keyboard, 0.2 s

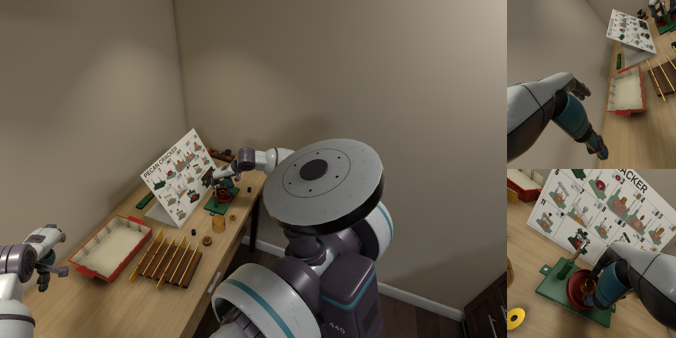R -102 950 997, 2 100 2, -93 1 36, 22, tips 21 29 153, 23 88 154, 9 54 92. L -541 730 447, -28 95 9, 18 15 -97, 119, tips 21 14 152, 30 -130 154, 6 -130 154. Base. Camera 1011, 4 63 78, 100 -6 0

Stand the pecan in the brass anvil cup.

R> a1 r30 s1 x1
